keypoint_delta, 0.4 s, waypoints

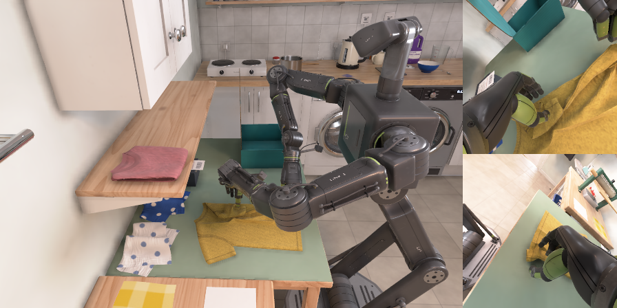R 222 757 943, -1 100 -1, -9 -1 -100, 29, tips 15 17 125, 15 80 126, 6 43 75, -10 40 66, -21 39 60. L 9 744 916, 1 100 -1, -9 -1 -100, 37, tips 15 -21 124, 21 -73 125, 4 -73 126, -12 -74 122, -27 -76 109. Base. Camera 1625, -1 51 86, 100 3 0

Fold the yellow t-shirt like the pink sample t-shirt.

R501502501497499475502499525t502520496i502476496m500500497r500501498l500501498 L500502500496500497498500506t500500500i500499500m500500500r500500500l500500500 B500500500
